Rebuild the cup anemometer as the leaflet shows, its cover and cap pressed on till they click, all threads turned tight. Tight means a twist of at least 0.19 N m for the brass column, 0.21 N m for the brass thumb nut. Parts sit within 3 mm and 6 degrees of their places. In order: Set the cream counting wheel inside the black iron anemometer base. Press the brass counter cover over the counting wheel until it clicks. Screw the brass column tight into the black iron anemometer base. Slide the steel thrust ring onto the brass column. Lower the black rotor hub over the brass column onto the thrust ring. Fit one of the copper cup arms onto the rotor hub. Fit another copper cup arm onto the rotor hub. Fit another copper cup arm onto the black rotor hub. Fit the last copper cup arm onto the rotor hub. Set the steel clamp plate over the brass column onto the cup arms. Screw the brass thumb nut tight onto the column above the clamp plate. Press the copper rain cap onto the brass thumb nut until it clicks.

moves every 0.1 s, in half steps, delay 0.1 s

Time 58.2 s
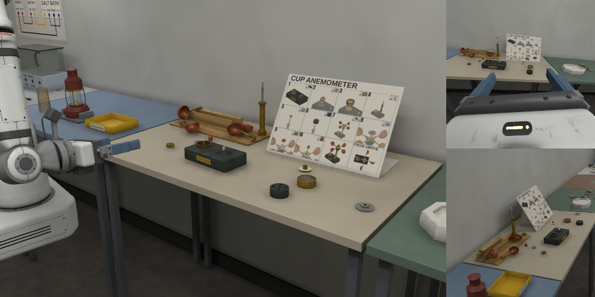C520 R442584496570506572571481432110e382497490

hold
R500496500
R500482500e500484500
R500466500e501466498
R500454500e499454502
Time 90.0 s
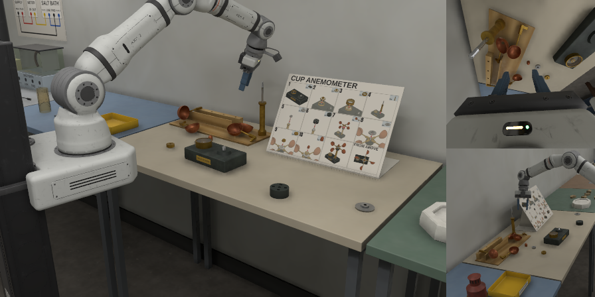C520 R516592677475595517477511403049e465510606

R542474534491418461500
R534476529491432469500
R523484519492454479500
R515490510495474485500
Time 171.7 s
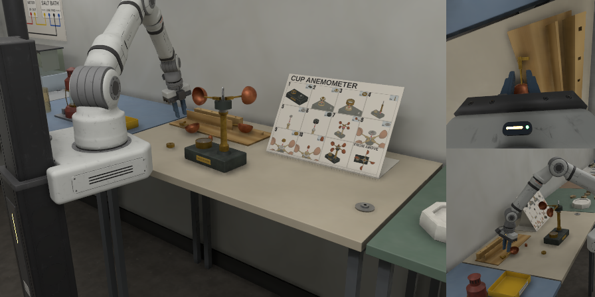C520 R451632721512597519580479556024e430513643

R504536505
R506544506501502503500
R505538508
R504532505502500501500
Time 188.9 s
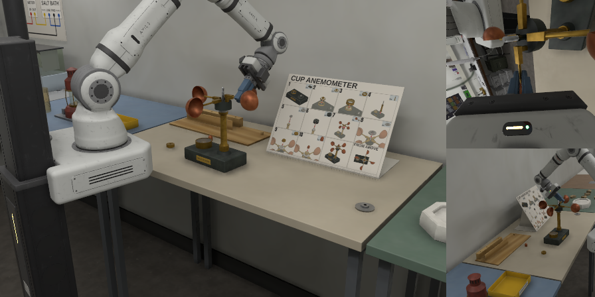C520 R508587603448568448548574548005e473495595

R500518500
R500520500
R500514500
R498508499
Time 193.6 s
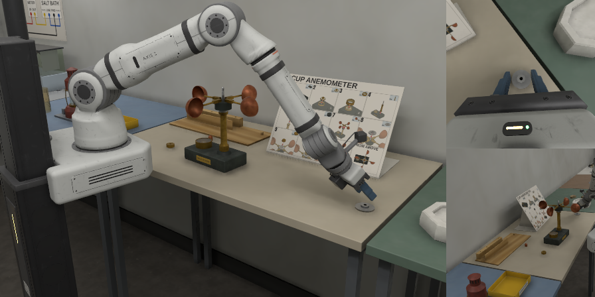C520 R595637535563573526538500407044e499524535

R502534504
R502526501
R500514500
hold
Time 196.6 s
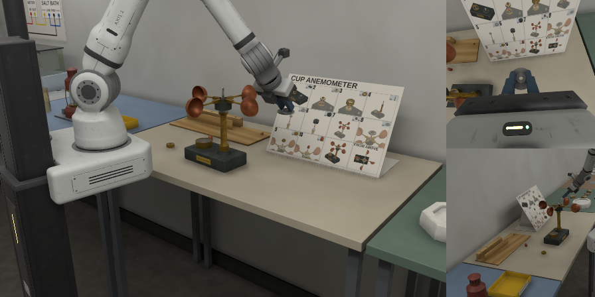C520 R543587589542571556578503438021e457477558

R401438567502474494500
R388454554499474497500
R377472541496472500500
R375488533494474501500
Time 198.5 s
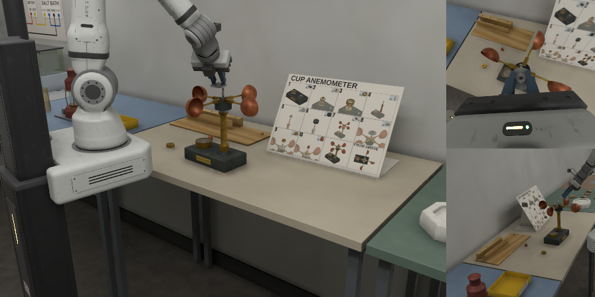C520 R495574610520572566596500471021e418466561

R514506542
R509508527
R504510509
R502510501
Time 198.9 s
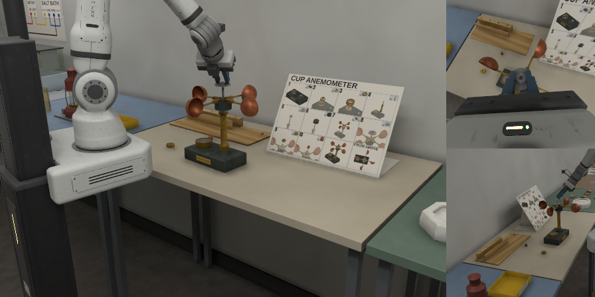C520 R497575618519573566596500471021e423466563

R500510500
hold
R498504499
hold
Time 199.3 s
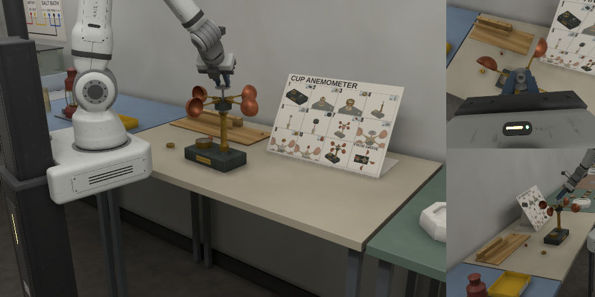C520 R498577619520572566596500471021e425467564

hold
hold
R500510500
R500522500
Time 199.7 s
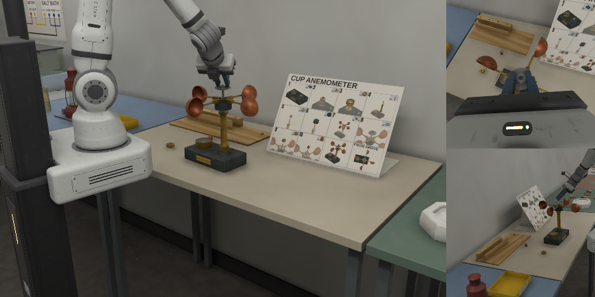C520 R497578618520572566596500471021e425467564

R500526500
R500520500
R500514500
R500510500
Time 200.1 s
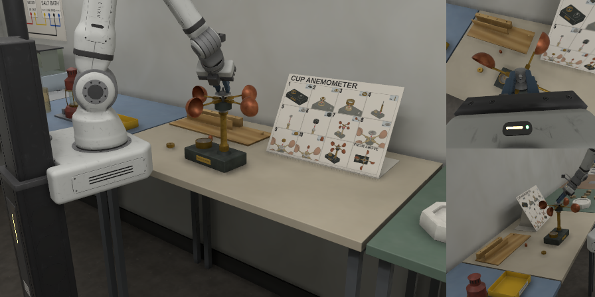C520 R497583618520572566596500471021e430468565

hold
hold
hold
R500506500
R500512500
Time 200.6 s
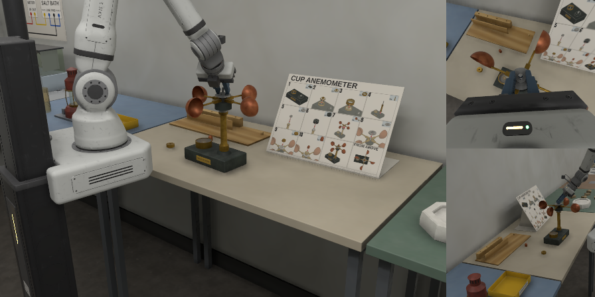C520 R498584618520572566596500471021e432468565

R500510500
hold
hold
hold
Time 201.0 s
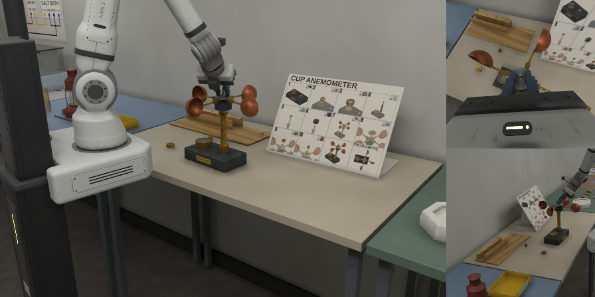C520 R498585618520572566596500471021e433468566

R500500500500500500515
hold
hold
hold
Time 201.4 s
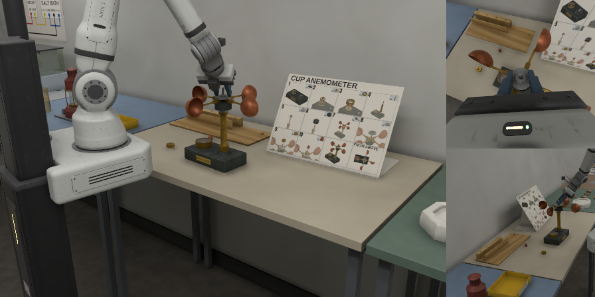C520 R498585618520572566596500471036e433468566

R499498497
R498488492498498499500
R496478488496492495500
R497474501490472482500
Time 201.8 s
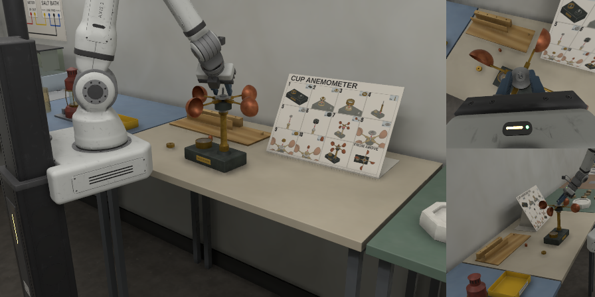C520 R497584617519573566596499473036e432468565

R499480521483454470517
R499488539479436463500
R492494550477426462500
R489500552478422460500
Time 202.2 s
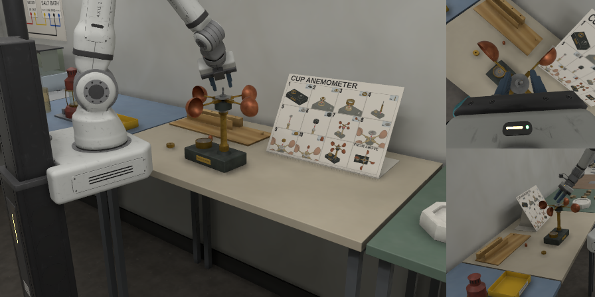C520 R496580624511578561594473519049e429468566

R489506552478422460500
R489512552478420460500
R487518551479420463500
R486522548480420464500
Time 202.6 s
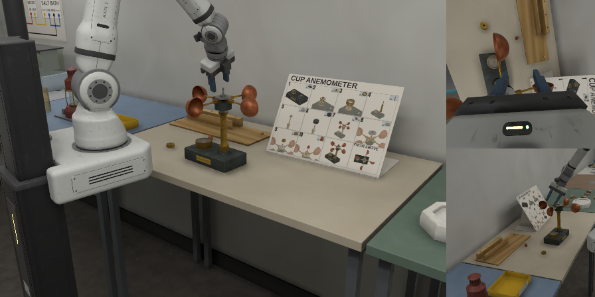C520 R494582634503585552562458566053e432468570

R486526545480418464500
R483528546481418467500
R480530547481416469500
R474532545481416469500
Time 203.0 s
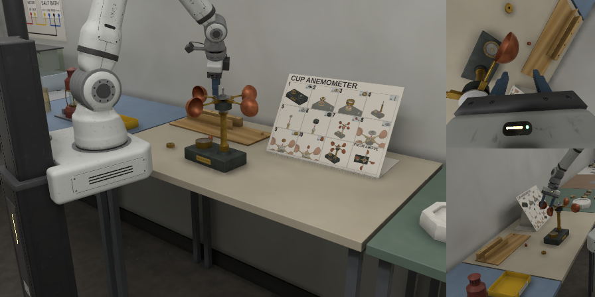C520 R490588644498592539501461592053e437471578

R469534545482416472500
R462536545482414477500
R453542544482414479500
R444548543483414482500
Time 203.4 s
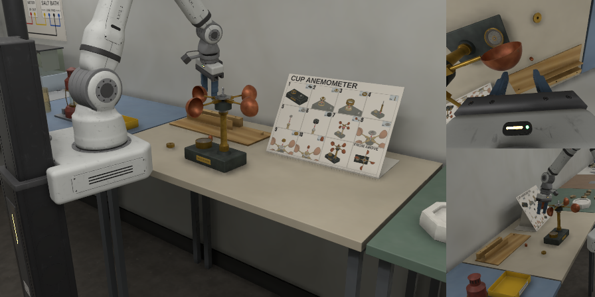C520 R483595653496597524439479576053e440474589

R436556538483414482500
R424566530484420485500
R415576522485428490500
R410582514487436494500
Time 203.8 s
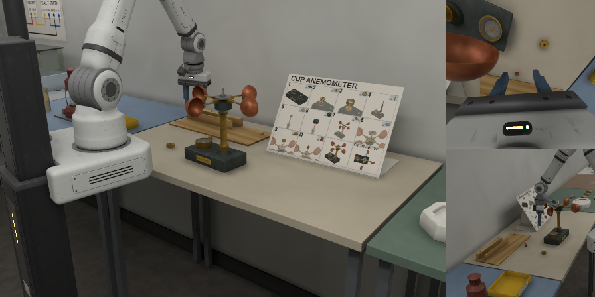C520 R466611661498600508402497521053e438481606

R413584511490440496500
R418582510492446497500
R429574507494454498500
R453558503497470498500
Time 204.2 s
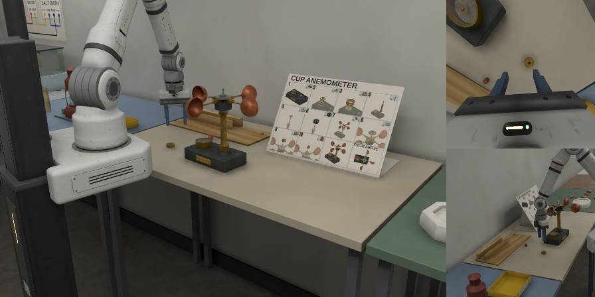C520 R449628663500600500402500481053e434489620

R478538501500486500500
R493520500500496500500
R497510501500498500500
hold
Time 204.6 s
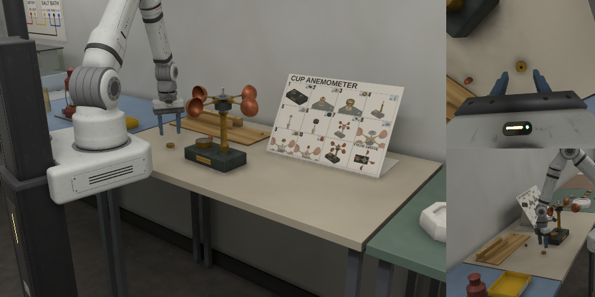C520 R446634663500600500403500474053e433492624

hold
R501500498
hold
hold
hold
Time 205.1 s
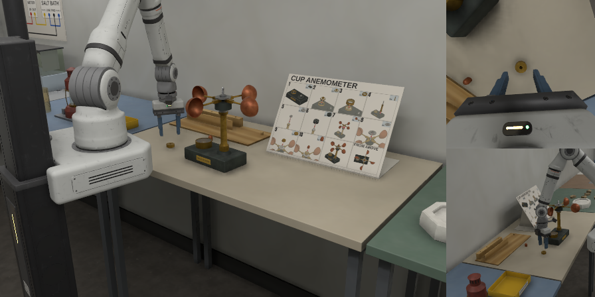C520 R446634663500600500403500474053e433493625

R498516499
R498536499500498500500
R498544499
R501544498
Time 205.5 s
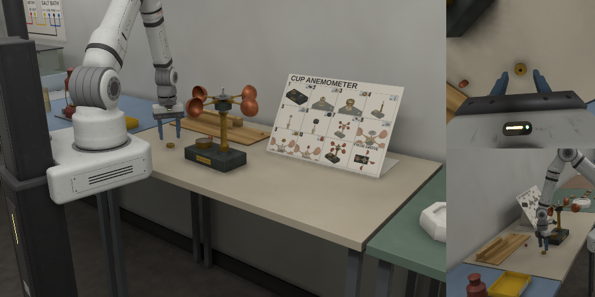C520 R445640663500600500404500473053e435497629

R499536497
R500528500
R500514500
R500504500
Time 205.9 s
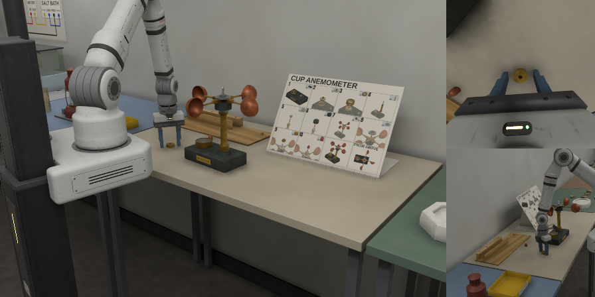C520 R446646663500600500404500473053e436501632

hold
R500500500500498500460
R500500500500498500460
R500500500500500500460
R498498499500502500460
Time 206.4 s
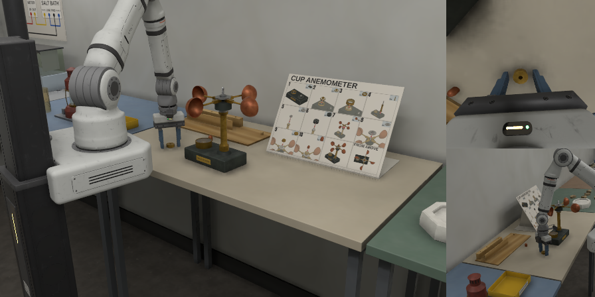C520 R446647663500600500404500472043e436501633

R498498499500500500462
R500500500
hold
hold
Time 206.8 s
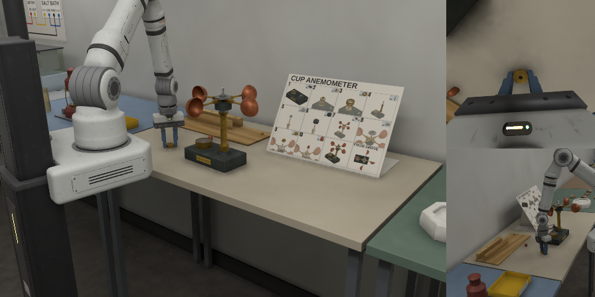C520 R445647663500600500404500473030e436501633

hold
R501478498
R507454497502500501500
R520426491507498500500
R534408484511494498500
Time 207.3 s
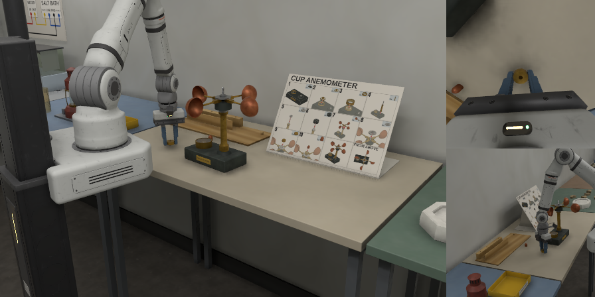C520 R446642663500600501404500473030e436498629

R545396477514492497500
R551392475517490496500
R556392479517486492500
R559392481517478487500
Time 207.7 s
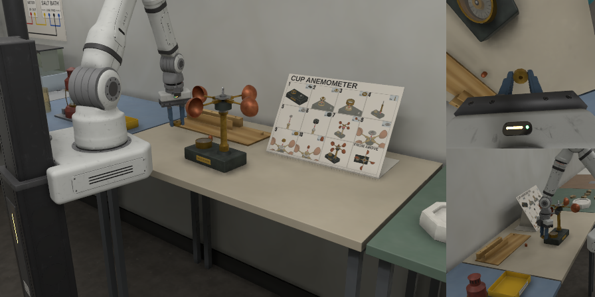C520 R456618658502599513406506466030e434479605

R565394487513460482500
R572398491507444478500
R578404488502432475500
R580408477497426472500
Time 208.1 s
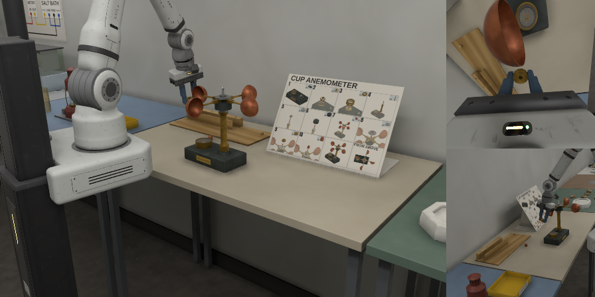C520 R471596655509597523424521439030e430471587

R575420453490422475500
R565434427481422478500
R551450404474422488500
R535466388469424497500
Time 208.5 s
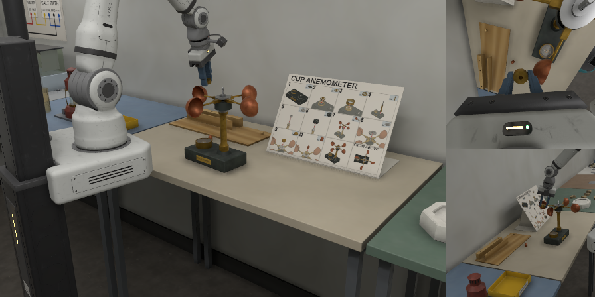C520 R484581646512597522466525409030e428469578

R526478384469430504500
R522488393471440508500
R517498421480458509500
R512502451487476506500
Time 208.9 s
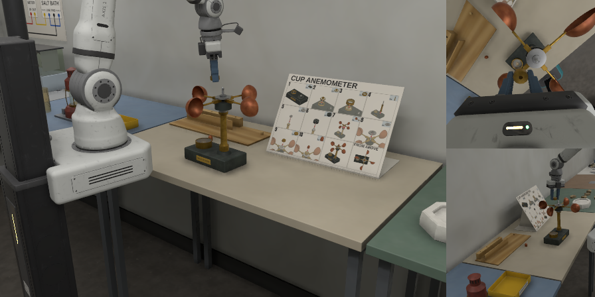C520 R492575621503600505520504402030e427468571

R506504475492488505500
R503502488496494502500
hold
R499500497
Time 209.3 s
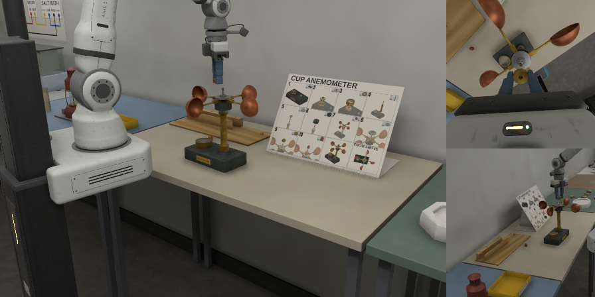C520 R493576616500600500528500404030e428468572

hold
hold
hold
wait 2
R514504504
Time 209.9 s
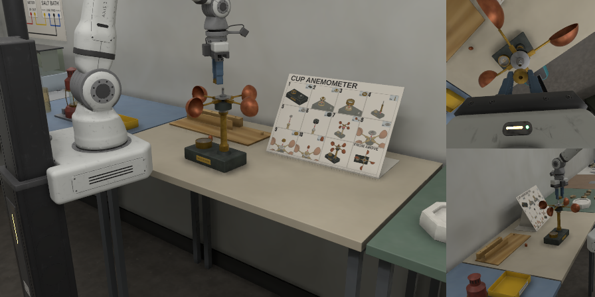C520 R493576615500600500528500404030e428468571

R526510507
R523514508
R510514504
R500510500
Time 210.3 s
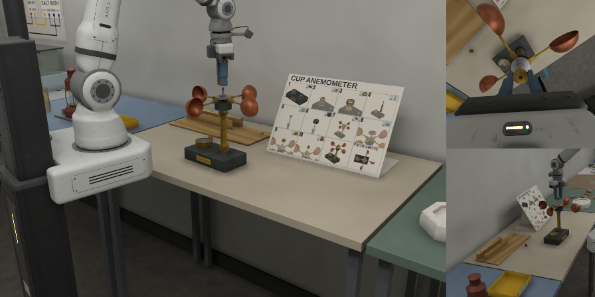C520 R497578617500600500528500404030e433469574

R498510499
hold
hold
R500500500
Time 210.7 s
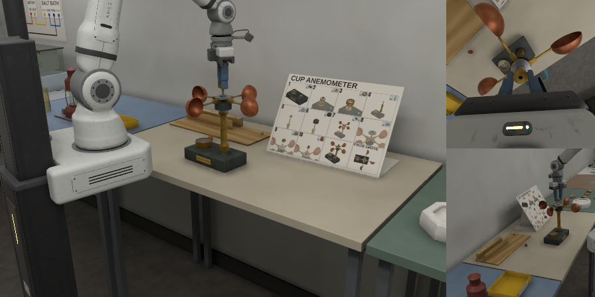C520 R497580617500600500528500404030e433469574

hold
hold
hold
R500510500
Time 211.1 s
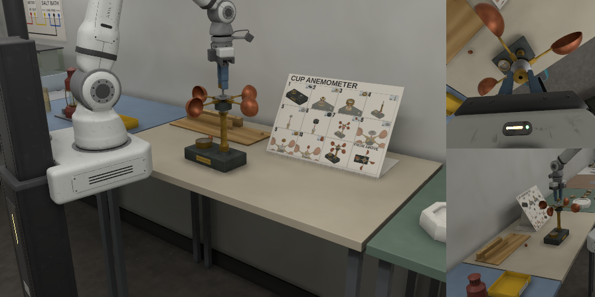C520 R497580617500600500528500404030e433469574

R500520500
R500522500
R498516499500506500500
R498508499500546500500
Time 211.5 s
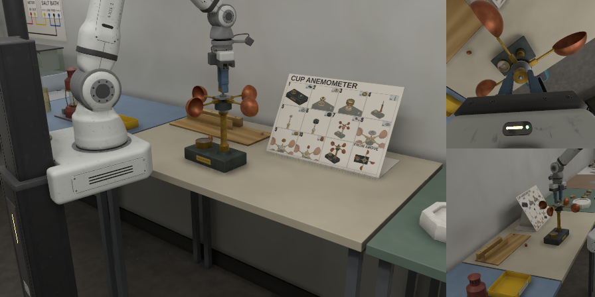C520 R497584617500600500528500404029e435470576

R498502499500588500500
R498502499500608500500
R499502502500612500500
R499502502501614498500
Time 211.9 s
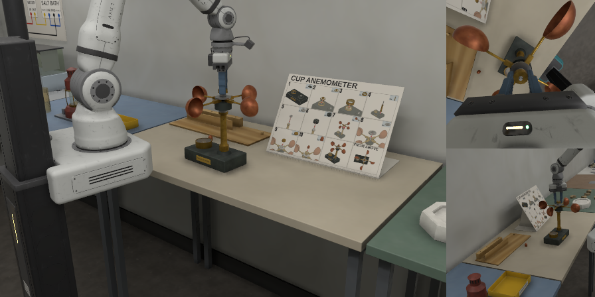C520 R497584617500600500466500406029e436470576

R499502502501614498500
R499502502501614498500
R499502502501614498500
R501502503501614498500
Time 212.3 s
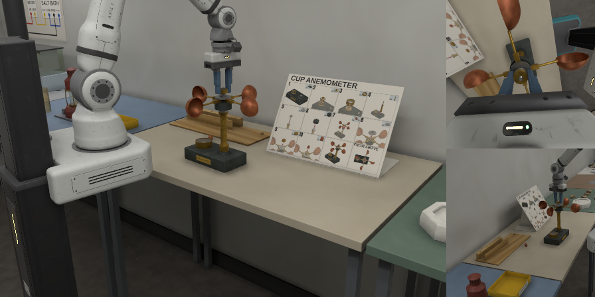C520 R497584616499600500408500461029e436470576

R501502503499614497500
R501502503499614497500
R501502503499614497500
R502502504501614498500
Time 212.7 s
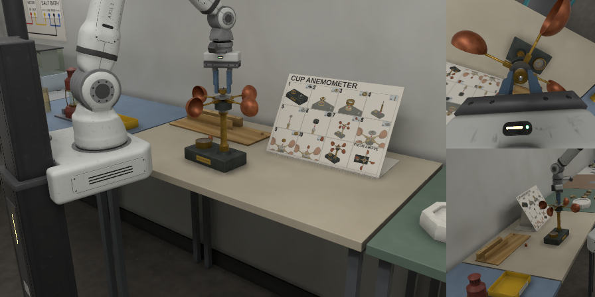C520 R497584616499600500409499542029e435470576

R502502504499614497500
R503502502498614499500
R503502502498614499500
R503502502499614497500
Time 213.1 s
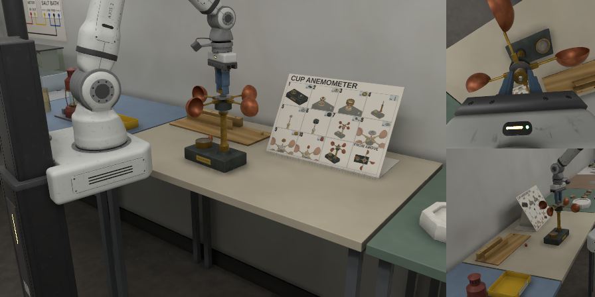C520 R496584617499600500460499592029e436470576

R503502502498614499500
R504502500498614499500
R504502500498614499500
R504502500498614499500
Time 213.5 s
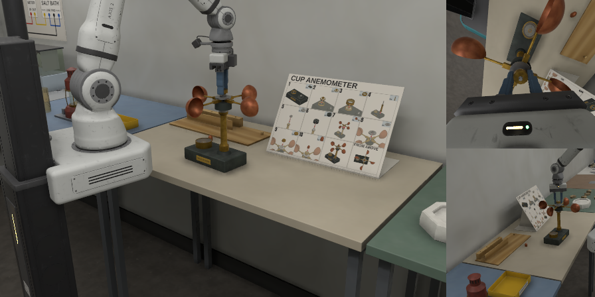C520 R496584617500600500541500591029e436470576

R503502499498614499500
R503502499498614499500
R503502499498614499500
R501502498498614499500
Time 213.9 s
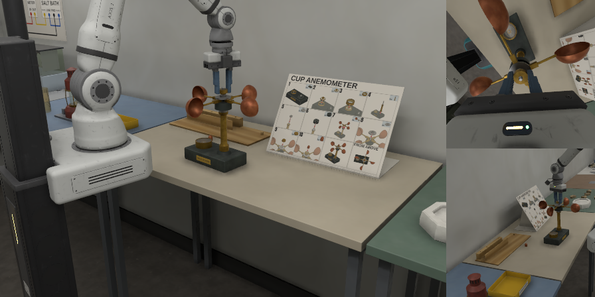C520 R497584617500600500598500521029e436470576

R501502498498614499500
R501502498500614500500
R501502498500606500500
R501502498498568499500
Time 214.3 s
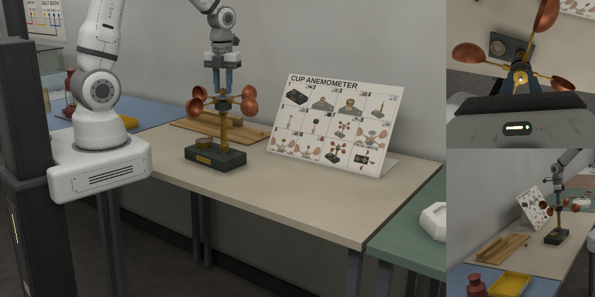C520 R497584617500600501587500451029e436470576

hold
R499502497500506500500
hold
hold
